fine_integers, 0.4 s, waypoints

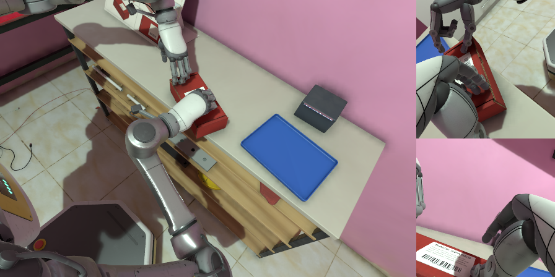R 593 -87 853, 74 8 -67, 66 -28 70, 24, tips 13 20 135, 16 74 135, 7 47 81, -11 43 72. L 624 96 845, 3 15 -99, 28 95 15, 84, tips 11 -2 133, 26 -101 136, 6 -103 136, -12 -101 131. Base. Camera 230 -359 1372, 45 30 -84, 66 -75 9
59291,-8654,85313,20000,15524,9589,2432,1348,2007,13502,1624,7397,13534,660,4722,8052,-1082,4301,7160,62417,9560,84523,4392,30952,2369,8409,1063,-168,13337,2578,-10055,13550,636,-10341,13576,-1173,-10144,13105,0,0,0

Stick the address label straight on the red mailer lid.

59847,-12559,86071,19869,15659,9555,3386,1233,1212,13532,1593,7445,13541,652,4717,8056,-1083,4294,7161,61808,5263,85529,4330,31000,2296,8318,1067,-161,13337,2602,-10005,13557,636,-10109,13573,-1168,-10164,13103,48,-12,-2
